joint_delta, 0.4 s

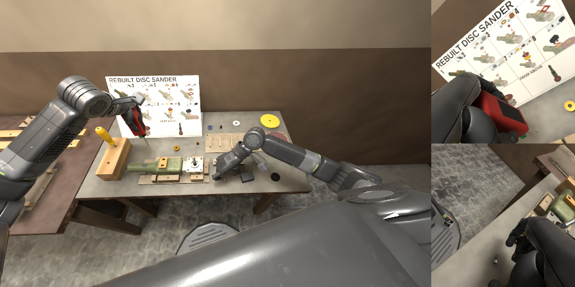R joints 20 46 -42 111 78 -71 -51, 305 -146 32, -7 0 -100, -3 100 1, 35, tips 16 11 115, 16 78 110, 6 44 75, -9 41 66, -22 39 59. L joints 62 36 -55 106 45 -86 44, 521 135 231, 0 0 -100, -98 19 0, 36, tips 15 -21 124, 20 -72 126, 4 -71 125, -12 -70 121, -28 -67 109. Torso joints 358. Base. Head -17 53. Camera 65 -22 641, 56 -18 -81, -30 -95 0

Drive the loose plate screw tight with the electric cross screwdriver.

R426512547538422583704478t502518492i501489498m500500500r500500500l500500500 L502499501500501498500485t500463486i501520494m500510497r501507498 B500500500
